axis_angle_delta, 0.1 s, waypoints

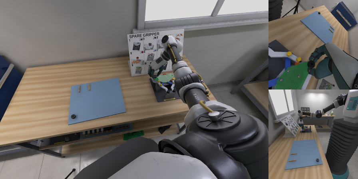R 466 -464 890, 0 0 -100, 20 98 0, 20, tips 15 28 124, 24 62 125, 6 64 125, -10 40 63, -21 39 56. Base. Head -31 53. Camera 61 -44 1493, 51 -31 -80, -52 -85 0

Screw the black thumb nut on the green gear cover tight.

position: -0.2 -0.1 -0.1; rotation: 0.00 -0.01 -1.00 40.4; gripper: 0.4; thumb: 0.2 1.6 -0.5; index: -0.1 -0.8 -0.3; middle: -0.1 -0.9 -0.4; ring: 0.0 0.0 -0.5; little: 0.0 0.1 -0.3
base: 0.0 0.0 0.0
head: 0.1 0.0
